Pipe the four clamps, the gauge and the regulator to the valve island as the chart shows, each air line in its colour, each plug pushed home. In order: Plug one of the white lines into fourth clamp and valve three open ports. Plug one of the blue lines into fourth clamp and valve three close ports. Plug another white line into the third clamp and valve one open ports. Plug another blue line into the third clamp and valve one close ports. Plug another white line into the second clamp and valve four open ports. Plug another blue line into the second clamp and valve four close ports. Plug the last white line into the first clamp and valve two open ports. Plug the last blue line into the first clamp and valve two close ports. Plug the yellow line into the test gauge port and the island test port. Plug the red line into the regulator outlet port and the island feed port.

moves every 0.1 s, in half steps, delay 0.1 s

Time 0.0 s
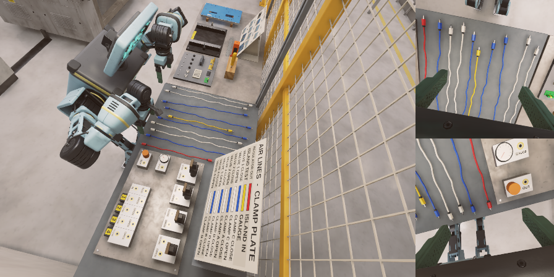C558 R451704390500600500474500403110e407671331 L466683453500600500527500596110e476651527

hold
L513504501500510500500
L533512503500524500500
L563524504500544500500
L594532506500566500500
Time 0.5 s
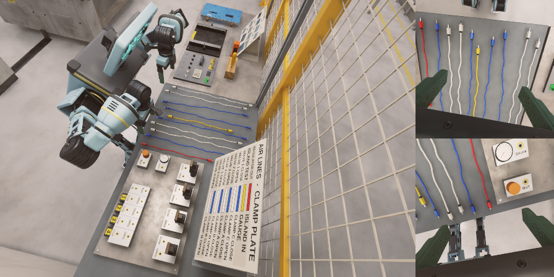C558 R451704390500600500474500403110e407671331 L471685453500600500538500592110e478654527

L612538508500578500500e536558499
L616542508500582500500e529552498
L614542509499582498500
L610540508501580497500
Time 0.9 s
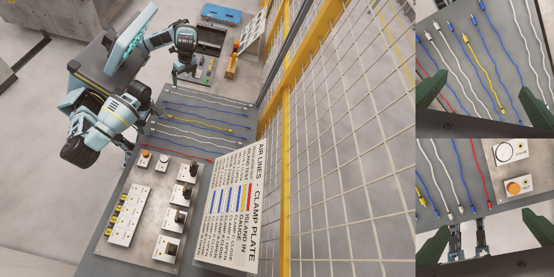C558 R451704390500600500474500403110e407671331 L494693454499600500582501557110e485665527

L607536507501578497500
L605536506501578497500
L605536506499576498500e509522471
L602536505506574498500
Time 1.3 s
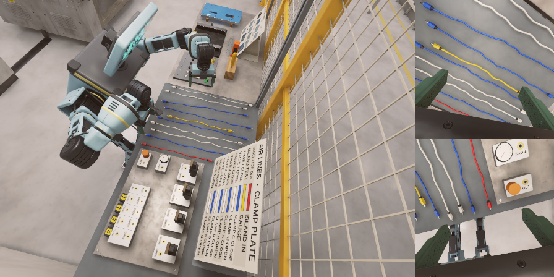C558 R451704390500600500474500403110e407671331 L517701455499600500600501503110e489675523

L600534506513572495500
L599532502518570491500
L601532503524572485500
L604534504528576479500
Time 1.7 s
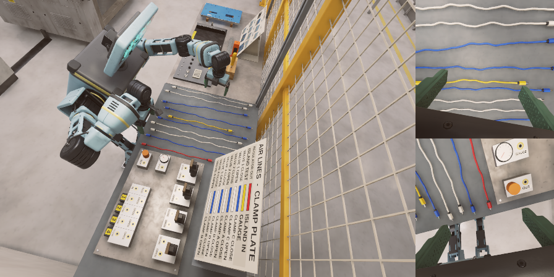C558 R451704390500600500474500403110e407671331 L539708456504600509588500452110e489677510

L606536505530578472500
L609534506529578464500
L611534506524578457500e515518535
L604532504518574457500e519516563
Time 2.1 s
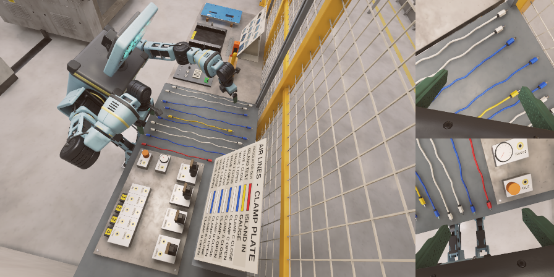C558 R451704390500600500474500403110e407671331 L561716457534592518548500412110e487682498

L580528502512560464500
L556520501506542470500
L529508498502524482500
L510500498
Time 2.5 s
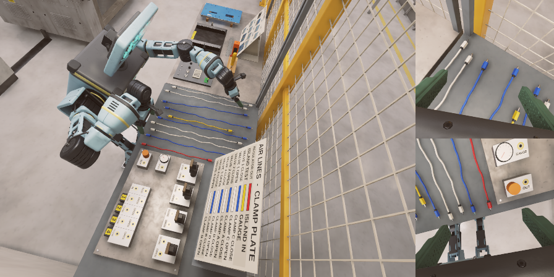C558 R451704390500600500474500403110e407671331 L577722458560580507511500401110e491685510

hold
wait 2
R499500503
R498502505503502501500
R496502512508504504500
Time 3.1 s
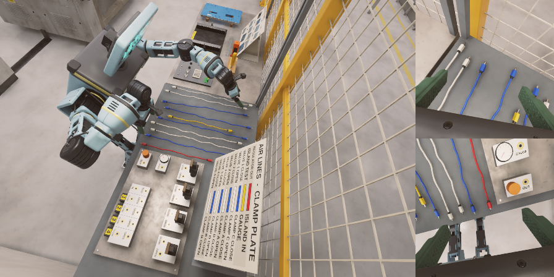C558 R451704390500600500474500403110e407671331 L577722457561579506509500400110e491686512

R494504517513506506500
R490504525517508506500
R488504532521510509500
R486502537524512512500
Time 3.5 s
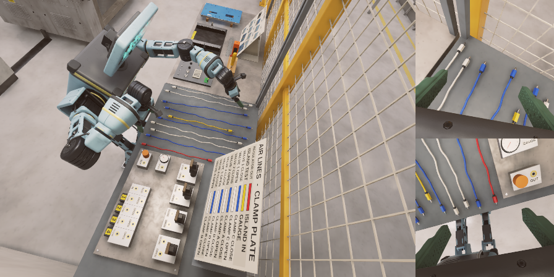C558 R450705394496600509470507405110e407672331 L577722457561579506509500400110e491686512

R484500544527516516500
R482496549530520519500
R479490553534522522500
R478484555538524527500
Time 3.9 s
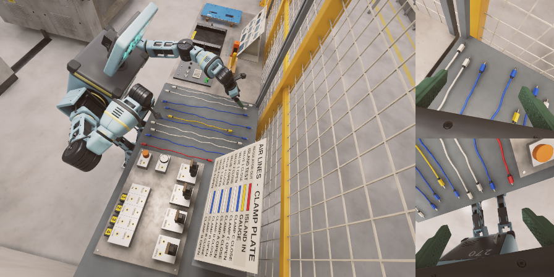C558 R447705402489596526460520411110e408675330 L577722457561579506509500400110e491686512

R478474557540528532500
R481464558542530538500
R483456558543532542500e501532491
R487446556545534547500
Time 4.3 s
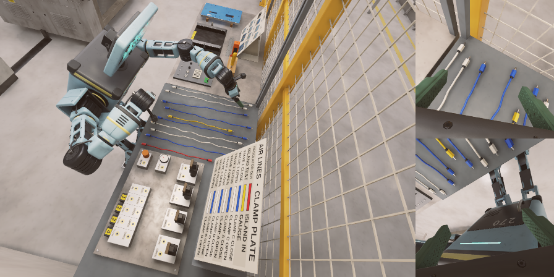C558 R443700414479581554438532428110e407679328 L577722457561579506509500400110e491686512

R493436550545536554500
R503426542546536562500
R514418533545536569500
R527414520545536575500e492534490
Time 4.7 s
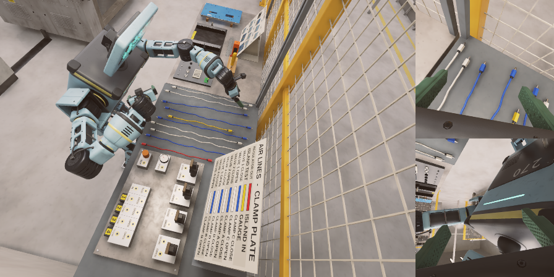C558 R441686427472544586410520461110e406686326 L577722457561579506509500400110e491686512

R539412507547536581500e490538491
R553414493547534587500e485538488
R567420479547530591500e488534492
R581432466547526598500e486534492
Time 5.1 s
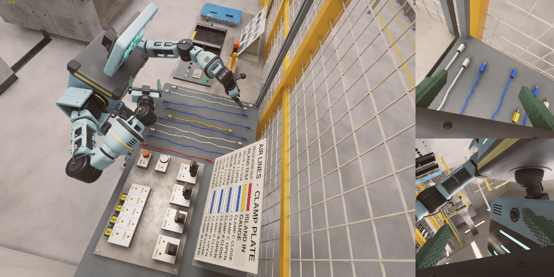C558 R449667428485498599405472485110e404693324 L577722457561579506509500400110e492686512

R593446453549524603500e485532493
R602466441552522605500e479536491
R605488431553518608500
R607512426554514610500
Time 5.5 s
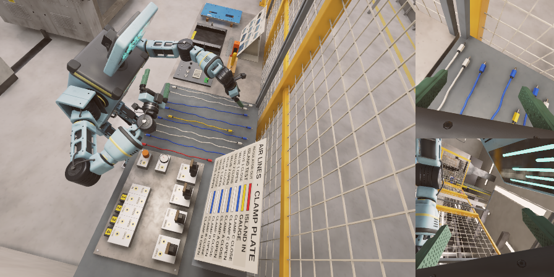C558 R465656420513466593437424480110e401699322 L577722457561579506509500400110e491686512

R606536424554512612500
R601562426556510611500
R591584434557508613500
R579606447555508614500
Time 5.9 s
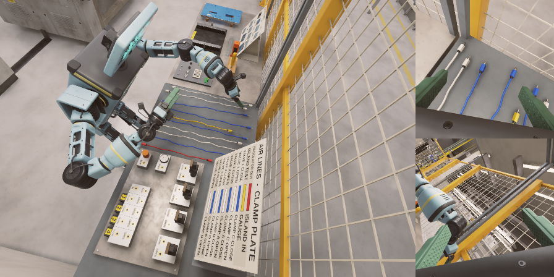C558 R490662402558460571512418443110e397705321 L577722457561579506509500400110e491686512

R560616467549506608500
R541622489540504602500
R522618509531504595500
R505612526522502588500
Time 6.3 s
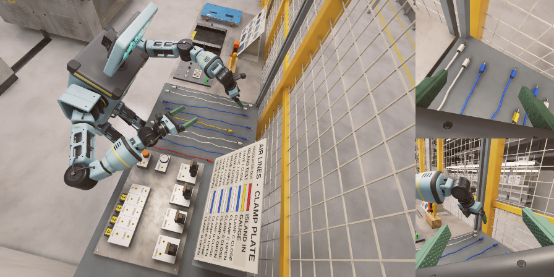C558 R502682395580488559553468422110e397708321 L577722457561579506509500400110e491686512

R492604537513500581500e536492510
R480594544504498575500e538484509
R470582545496498570500e546482515
R461574544489496564500e547482517 L500500500
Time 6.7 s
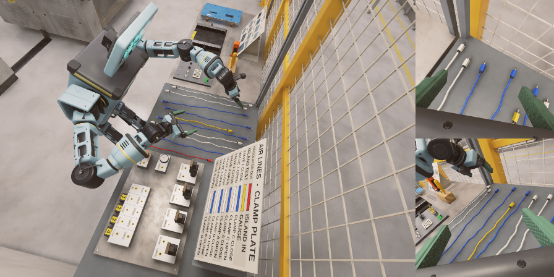C558 R503708402572534560556522420110e404708323 L577722457561579506509500400110e491686511

R454566538486496559500e548478521
R450558531480496554500e546476519
R447550524476496550500e548468525
R446544516472496546500e543470523
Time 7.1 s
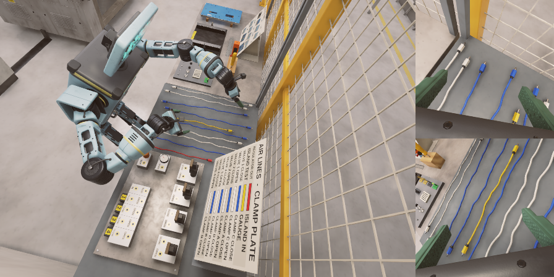C558 R493723411548567557545538419110e414703327 L577722457561579506509500400110e491686511

R447534507471496543500e538468522
R447528501470498539500e537466525
R449520495470500535500
R452516490469500531500
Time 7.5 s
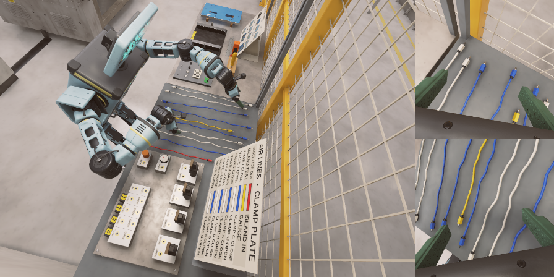C558 R482731413521588542535534412110e422697332 L577722457561579506509500400110e491686512

R456510484470500528500
R460504483471500526500
R463500482473500521500
R468498482475500518500e515472518
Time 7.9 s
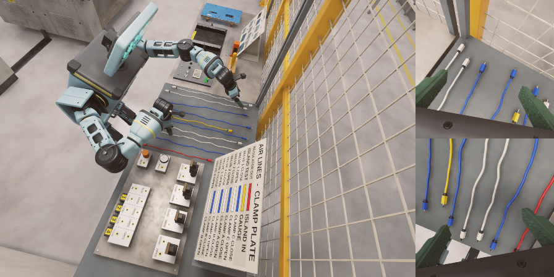C558 R472733411501597522529521407110e428691336 L577722457561579506509500400110e491686511

R472496483476500515500e513470517
R477494483478500515500
R480494486481500511500
R485494488486500507500
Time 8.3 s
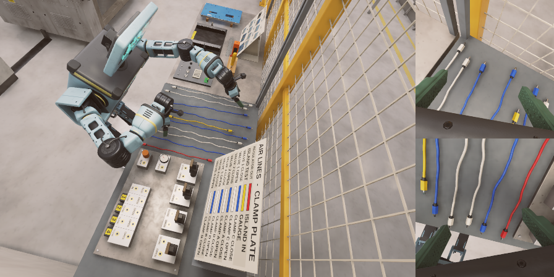C558 R466733408490599507527509404110e431686340 L577722457561579506509500400110e491685512

R488494490489502506500
R493496492491500505500
R496498495495500504500
hold
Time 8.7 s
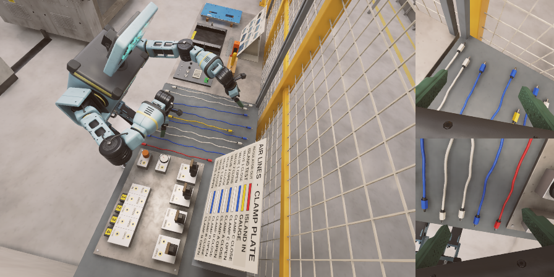C558 R463732405484599497526501403110e432684342 L577722457561579506509500400110e491686512

hold
hold
B505500491
B513500475
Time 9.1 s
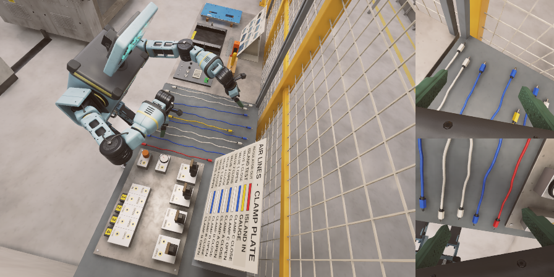C558 R463732405483598496526500403110e432684342 L577722457561579505509500400110e491686512

B522499457
B529498445
B533498438
B533498437
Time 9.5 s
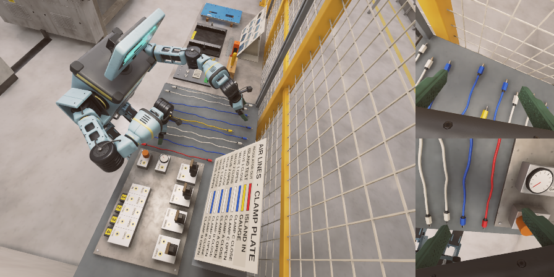C558 R463732391483598498513500401110e426684334 L583722427561579497495500400110e503686496

B530498444
B523499457
B514500474
hold
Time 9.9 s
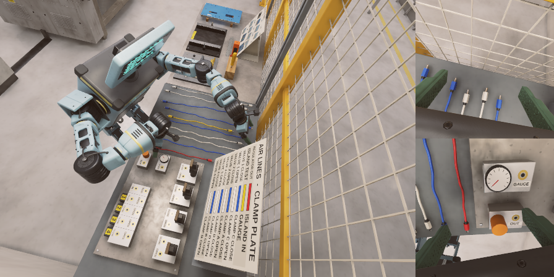C558 R462732374482598501498501400110e415684323 L586722392560579488480500402110e518686470

hold
hold
R500500500
hold
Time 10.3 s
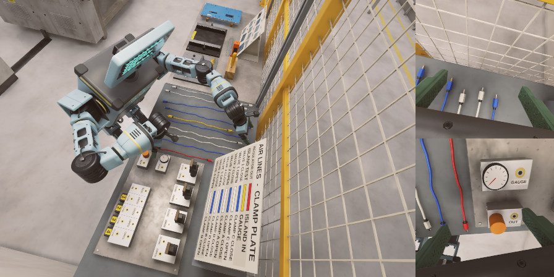C558 R461732374483598501497500400110e414684322 L585721391560579488480500402110e519686468

hold
hold
R495502510500502504494 L500504500499500498500
R492504524500504511481 L500512500499500496492
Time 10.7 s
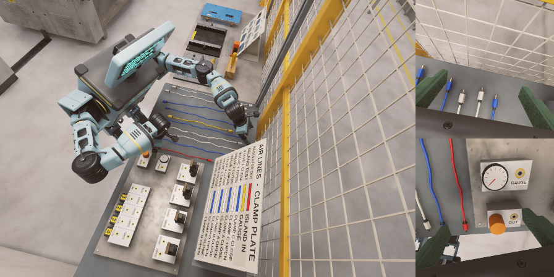C558 R461732374482598501497500400110e414684322 L586722391560579488480500402110e519686468

R486506543501508519500 L500522500500500494500
R479510559501510525484 L500530500499500492488
R473512572502512529500 L498538501498500490500
R472514581504514533486 L498542501498500488491
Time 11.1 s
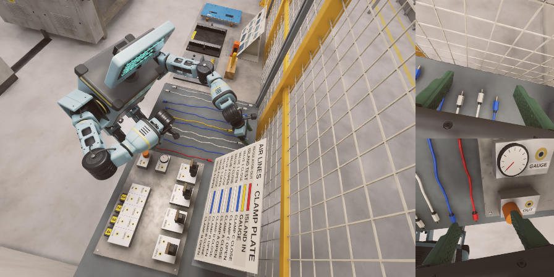C558 R458733383470595502492500400077e421684326 L585726391563576487480500402093e521687470

R471518583505514537500 L497548499498500488500
R472520581505512537494e560520546 L499552498497500486490
R476520573504510535500e551524541 L499550498497502486500
R479522563506506532500e544530537 L497550499497500486492
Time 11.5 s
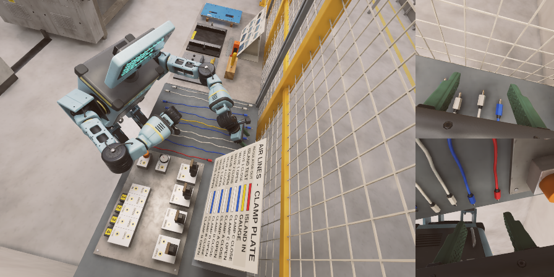C558 R452737402444583510482500402057e434688335 L585737391571569485480500402074e523692473

R482530556507504530500 L498548501497500486500
R486538548506502528500 L497546499498500488494
R488544543505500526500 L500540500498500488500
R489548538505500524500 L499534498498500490500
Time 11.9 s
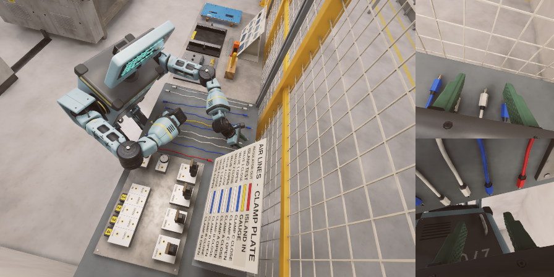C558 R449744414428568515479500402057e443696342 L585747391577561484480500402059e524697474

R491540529505500519500 L500522500500500494500
R494530519503500514500 L500514500500500496500
L500508500
R499504503 L497502499500500500497
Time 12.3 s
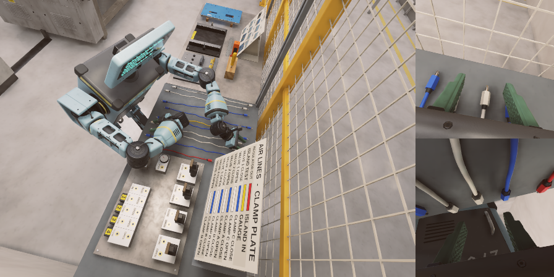C558 R447752419420557516480500402057e448706348 L585752391580557484480500402059e524701473

hold
L500498500
hold
hold
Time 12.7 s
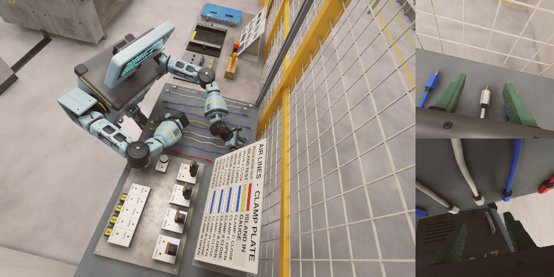C558 R447752419420558517480500402057e448706348 L585752390580558484480500402056e524701473

hold
hold
R501510502501502502470 L493508492499502498471e498498494
R500518504501504502500 L486518484
R499526503 L489526487500502500500
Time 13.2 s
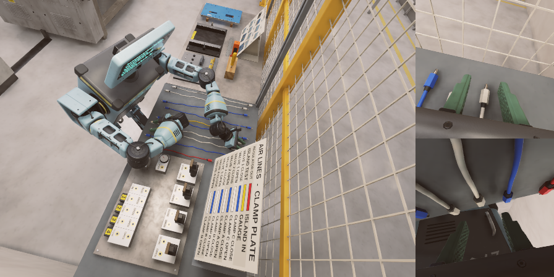C558 R447752419420557517479500402052e448707348 L584752390580557483479500402043e523701473

R500530500 L496530495
R501532502 L500532500
R501528502 L500530500
R500522500e501506502 L500522500
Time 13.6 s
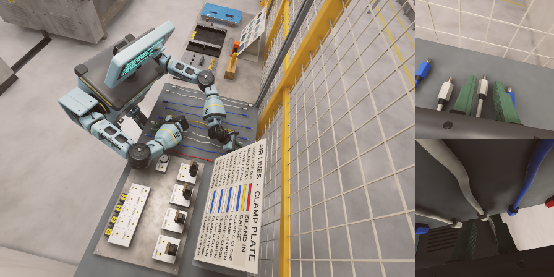C558 R447759420420557518478500403027e448711349 L583758388580557482479500402027e523704471

R499514498502500499473 L500514500500500500472
R500508500 L500508500
R499508498
hold
